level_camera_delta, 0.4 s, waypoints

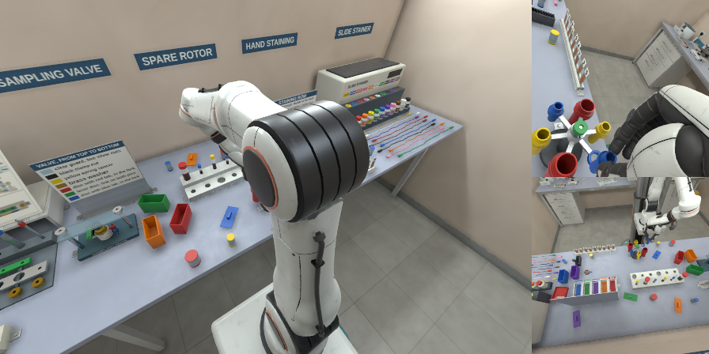R -41 502 494, -1 100 1, 98 2 -20, 18, tips 32 51 178, 31 86 176, 6 95 178, -14 57 94, -31 55 84. Base. Head -32 45. Camera 702, 0 70 71, 100 0 0

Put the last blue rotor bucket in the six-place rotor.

R536518488499514499485t500510497i499492497r500500500l500501500 B500500500
